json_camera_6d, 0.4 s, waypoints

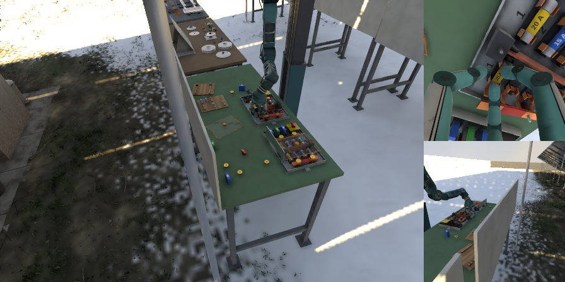R 301 -185 1592, 9 72 69, 96 -24 12, 24, tips 0 -21 153, 17 10 152, -17 10 152. Base. Camera 1890, -9 -72 -69
{"arm": {"position": [0.301, -0.185, 1.592], "rotation": [-0.249, -0.654, 0.715, 0.964, -0.239, 0.117], "gripper": 0.024, "thumb": [0.000, -0.021, 0.153], "index": [0.017, 0.010, 0.152], "middle": [-0.017, 0.010, 0.152]}, "base": [0.000, 0.000, 0.000]}

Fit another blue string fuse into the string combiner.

{"arm": {"position": [0.299, -0.202, 1.576], "rotation": [-0.250, -0.666, 0.703, 0.964, -0.238, 0.118], "gripper": 0.028, "thumb": [0.000, -0.022, 0.153], "index": [0.019, 0.011, 0.153], "middle": [-0.019, 0.011, 0.153]}, "base": [0.000, 0.000, -0.001]}
